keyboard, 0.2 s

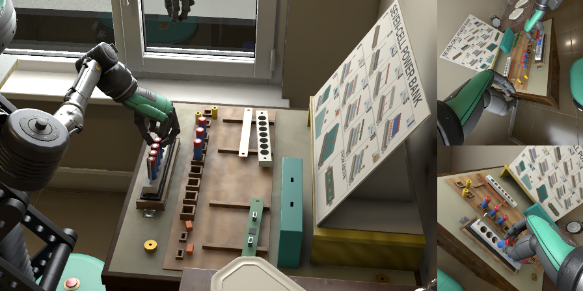R -125 817 1073, 1 100 -6, 100 0 9, 10, tips 15 32 124, 24 56 126, 6 59 125, -10 43 56, -22 42 51. L -103 691 1404, 0 100 0, -54 0 84, 13, tips 15 -33 124, 24 -61 126, 6 -61 125, -10 -41 66, -22 -39 59. Base. Camera 1714, 0 61 79, 100 0 0

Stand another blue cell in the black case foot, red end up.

R> x10 thumb -1 -2 0 index 1 1 0
